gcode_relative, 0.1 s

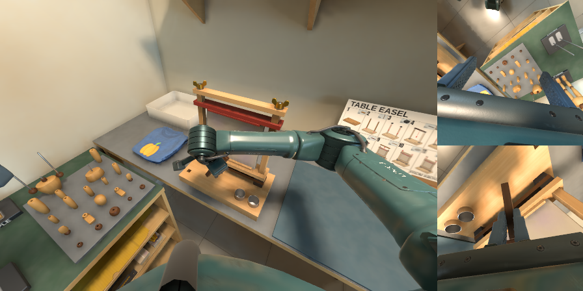R 484 -65 152, 44 -19 -88, 83 45 33, 12. L 290 300 400, 0 0 -100, 0 100 0, 110. Base. Camera 112 -14 568, 74 -13 -66, -17 -99 0

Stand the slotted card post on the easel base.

T1 G91 G1 X9.8 Y11.3 Z-2.4 A-3.6 B0.1 C2.9 S0.0
